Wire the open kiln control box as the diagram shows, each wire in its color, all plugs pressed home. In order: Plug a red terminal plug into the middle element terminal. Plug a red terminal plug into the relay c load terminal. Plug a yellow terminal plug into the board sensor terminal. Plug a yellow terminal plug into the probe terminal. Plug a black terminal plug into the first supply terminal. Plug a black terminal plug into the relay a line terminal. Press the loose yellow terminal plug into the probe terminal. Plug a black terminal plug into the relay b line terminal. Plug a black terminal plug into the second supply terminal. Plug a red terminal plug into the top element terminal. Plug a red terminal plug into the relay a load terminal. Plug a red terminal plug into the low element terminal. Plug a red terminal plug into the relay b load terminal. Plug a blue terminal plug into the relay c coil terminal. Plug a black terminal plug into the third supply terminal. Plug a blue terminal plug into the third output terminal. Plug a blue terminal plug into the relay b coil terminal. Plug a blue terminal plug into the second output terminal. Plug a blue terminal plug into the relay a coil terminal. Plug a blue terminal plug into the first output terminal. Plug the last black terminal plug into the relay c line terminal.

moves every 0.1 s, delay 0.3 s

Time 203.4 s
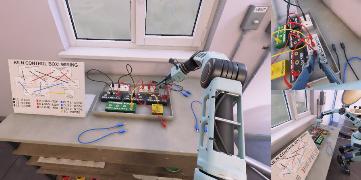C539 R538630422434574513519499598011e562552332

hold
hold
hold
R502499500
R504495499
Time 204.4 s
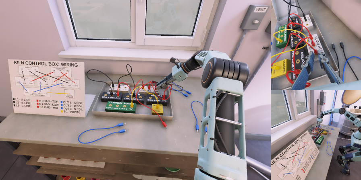C539 R540627421434574513519499598017e563551331

R529467494
R530465494
R530462495
R522460493
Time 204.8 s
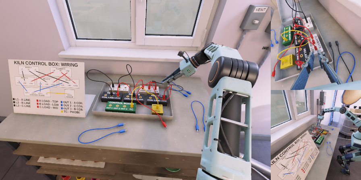C539 R551615419435574513519499598017e568550328

R509459489500501501500
R497455482499504501500
R490452473498508500500
R486454464497513499500e474435454
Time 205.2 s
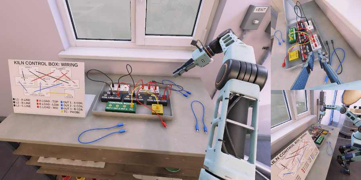C539 R561601417435574513519499598017e571551327

R481461455494516497500e464435443
R477475451492518493500
R475489449489520488500
R474500450487521484500
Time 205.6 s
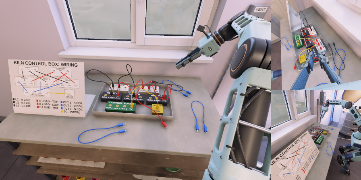C539 R557579403437575521534502594017e561522306

R475510455486519482500
R477519461486518480500
R479525465487517478500
R482528471489515478500
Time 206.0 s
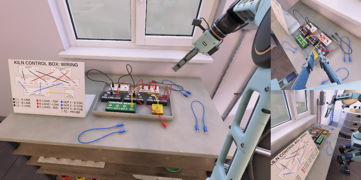C539 R546575382459588525561506579017e544506280

R485532476490514479500
R486537479491513479500
R487543481492513477500
R489549483493512477500
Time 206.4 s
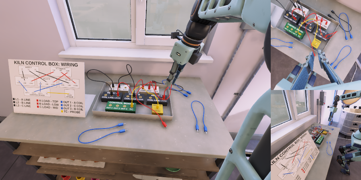C539 R538586368494599515579496561017e537504271

R492555486494511479500
R495555490495509483500
R498546495497505489500
R500536496499503495500
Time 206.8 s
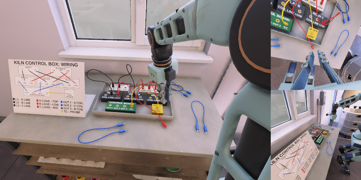C539 R532606360528596502585474547017e531507282

R500526498
R501516499500500500500
hold
R500501500
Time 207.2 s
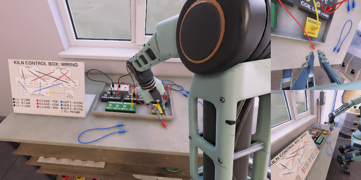C539 R531624358541591495583464542017e526511292

hold
hold
R501504501498500501505
R502508502496500502500
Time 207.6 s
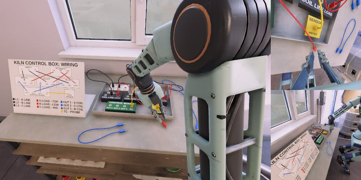C539 R532628358542591495583464542017e526512294

R503512503495499502500
R504514502494499502500
R505514501495499503500
R505513500496499502500
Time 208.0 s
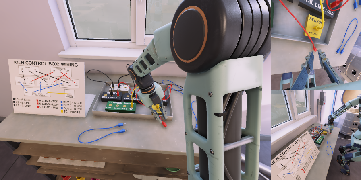C539 R532630358540591492584467543022e526514298

R504510499497499501500
R503509499
R503506499
R502505499
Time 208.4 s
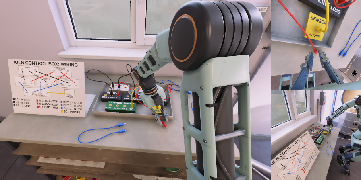C539 R534636358538592486584473547022e527517303

hold
hold
hold
R500500500500500500478
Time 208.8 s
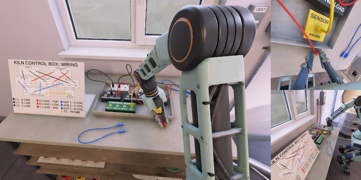C539 R535639358537592485584473547022e527518304

hold
hold
hold
hold
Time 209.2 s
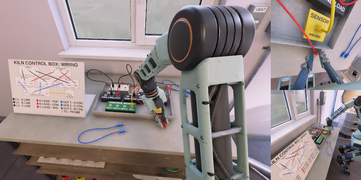C539 R535639358537592485584473547016e527518304

hold
hold
hold
R500492500
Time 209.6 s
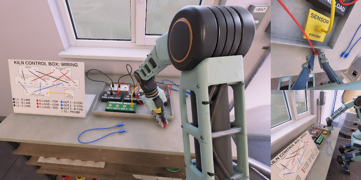C539 R535639358537592485584473547015e527518304

R500483500
R499472501
R498463504
R495452507502501501500
R493444510503501502500
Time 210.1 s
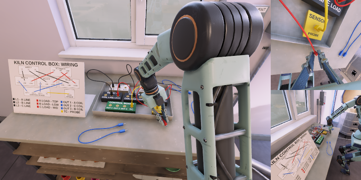C539 R535632358537592486584473547015e528515300

R491442515507502503500
R488443520510503505500
R484447526514503507500
R481453532518504509500
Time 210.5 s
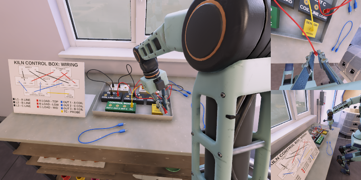C539 R532609363534594491586473544015e530510291

R478464538521505512500
R475476542524506514500
R474495543525506516500
R475513540524505516500
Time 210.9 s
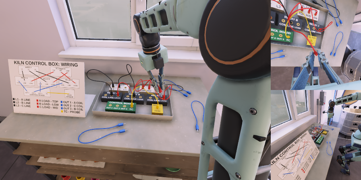C539 R524589376521597513592476532015e531507283

R479531536522505515500
R482543530519504514500
R486553521516503511500
R491557513512502509500
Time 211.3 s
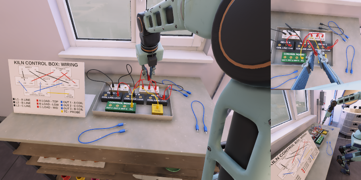C539 R515590391505591541597487519015e532506280

R494554507508501506500
R498544503504501503500
R499533500
R499523500
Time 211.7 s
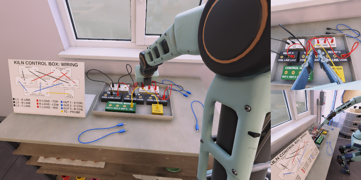C539 R510612400494581559599498513015e531508285

R499513499
hold
hold
R501500500
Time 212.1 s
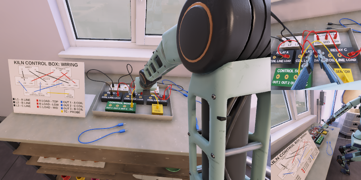C539 R509625401493579560599500513015e527512293

hold
R499502501501500501500
R497503502
R497505501
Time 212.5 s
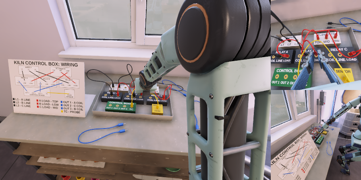C539 R509625400493579560599500513015e526512293

R499505500
R500504500
R500504500
R500504500
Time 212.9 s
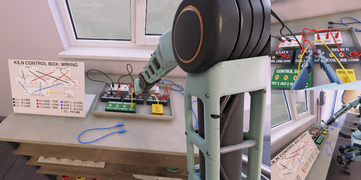C539 R508627401492579561599500512015e525512294

R500505500
hold
hold
R499504498
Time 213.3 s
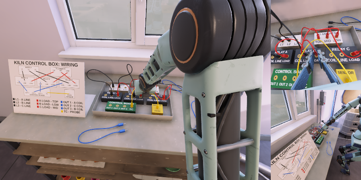C539 R508628401492578562599501513015e525513295

hold
R500503498
R500502497
hold
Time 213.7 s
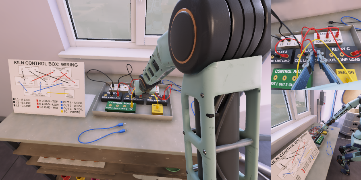C539 R508628401492578562599501513011e524513295

hold
R500506499
R500510500
R500512501
